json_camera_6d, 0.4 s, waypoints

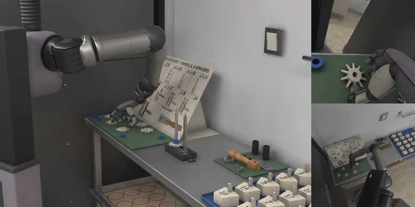R -130 89 1868, -7 100 -1, -96 -6 29, 32, tips 12 9 91, 13 70 91, 5 37 62, -8 34 56. Base. Camera 593, 0 -97 -26
{"arm": {"position": [-0.130, 0.089, 1.868], "rotation": [-0.285, -0.030, -0.958, -0.956, -0.063, 0.286], "gripper": 0.032, "thumb": [0.012, 0.009, 0.091], "index": [0.013, 0.070, 0.091], "middle": [0.005, 0.037, 0.062], "ring": [-0.008, 0.034, 0.056]}, "base": [0.000, 0.000, 0.000]}

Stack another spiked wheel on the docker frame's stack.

{"arm": {"position": [-0.127, 0.107, 1.873], "rotation": [-0.307, -0.030, -0.951, -0.949, -0.063, 0.308], "gripper": 0.032, "thumb": [0.013, 0.009, 0.091], "index": [0.013, 0.070, 0.091], "middle": [0.005, 0.037, 0.062], "ring": [-0.008, 0.034, 0.056]}, "base": [0.000, 0.000, 0.000]}
